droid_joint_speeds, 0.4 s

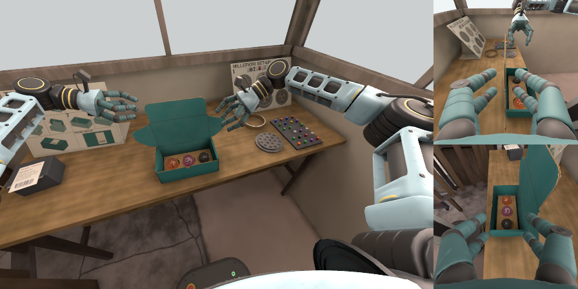R joints 100 55 -98 82 143 -69 19, 537 -159 1035, 1 78 -62, 100 -1 0, 62, tips 19 -39 131, 19 39 131, -19 39 131, -19 -38 131. L joints 83 35 -67 48 142 -84 12, 612 142 1084, 0 -94 -35, -100 1 -1, 29, tips 18 23 131, 19 -23 131, -19 -23 131, -19 23 131. Torso joints 651. Base. Camera 132 -21 1351, 66 -18 -73, -26 -97 0

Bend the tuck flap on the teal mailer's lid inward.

[-0.42, -0.49, 0.65, -0.94, 0.20, -0.37, -0.23, 0.45, 0.000, 0.000, 0.000, 0.000, 0.000, 0.000, 0.000, 0.000, 0.000, 0.000, 0.000, 0.000, 0.03, 0.00, -0.05, -0.01, 0.04, 0.00, -0.01, 0.74, 0.000, 0.000, 0.000, 0.000, 0.000, 0.000, 0.000, 0.000, 0.000, 0.000, 0.000, 0.000, -0.006, 0.000, 0.000, 0.000]
